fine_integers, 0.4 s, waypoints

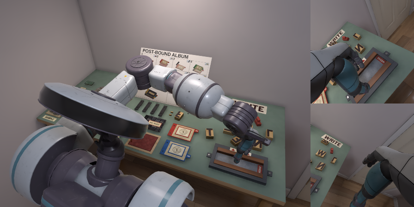R 605 -558 300, 0 0 -100, 100 0 0, 119, tips 21 -14 152, 30 130 154, 6 130 155. L 545 -311 86, -19 5 -98, -96 22 20, 51, tips 21 -22 153, 29 -93 154, 6 -94 154. Camera -74 -317 817, 65 42 -64, 50 -86 -6
60464,-55797,30033,-22213,-22212,-5,11900,2130,-1357,15191,2994,12957,15361,575,13025,15452,54539,-31117,8637,18742,-23538,-2392,5134,2144,-2205,15321,2939,-9341,15417,614,-9417,15423

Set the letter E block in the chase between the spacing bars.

60463,-55812,30046,-22218,-22207,4,11900,2124,-1353,15192,2996,12954,15362,572,13022,15453,58162,-30113,8602,12228,-28222,-1989,5136,2151,-2198,15323,2940,-9323,15417,619,-9477,15454
